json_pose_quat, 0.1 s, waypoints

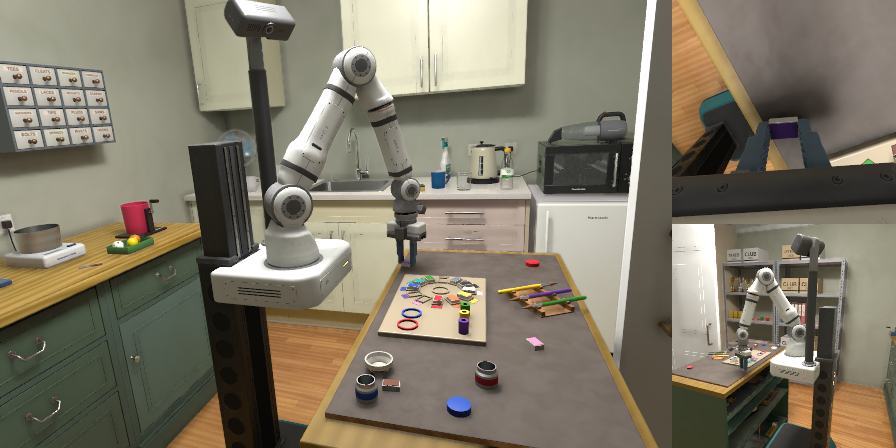R 331 232 44, -1 0 -100, 96 -29 -1, 30. Base. Camera 586 -1019 486, -35 91 -24, 94 34 -7
{"arm": {"position": [0.331, 0.232, 0.044], "rotation": [0.001, -0.804, -0.594, 0.003], "gripper": 0.030}, "base": [0.000, 0.000, 0.000]}

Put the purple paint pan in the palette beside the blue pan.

{"arm": {"position": [0.333, 0.225, 0.087], "rotation": [0.001, -0.783, -0.622, 0.004], "gripper": 0.027}, "base": [0.001, 0.000, -0.001]}
